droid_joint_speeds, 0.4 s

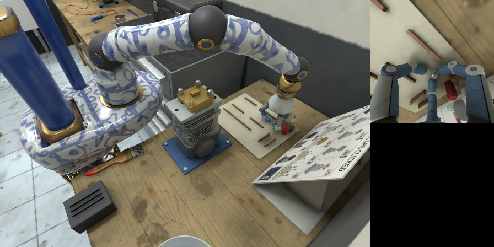R joints 56 67 32 66 -36 56 56, 518 -373 12, 0 0 -100, 24 -97 0, 25, tips 0 -20 132, 18 10 132, -18 10 133. Torso joints 578. Base. Camera -60 -644 622, 35 58 -73, 83 -56 -4

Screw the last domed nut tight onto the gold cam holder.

[0.05, 0.05, 0.12, -0.04, -0.11, 0.06, -0.27, 0.82, 0.000, 0.000, 0.000, 0.000, 0.000, 0.000, 0.000, 0.000, 0.000, -0.001, 0.000, 0.000, 0.000]
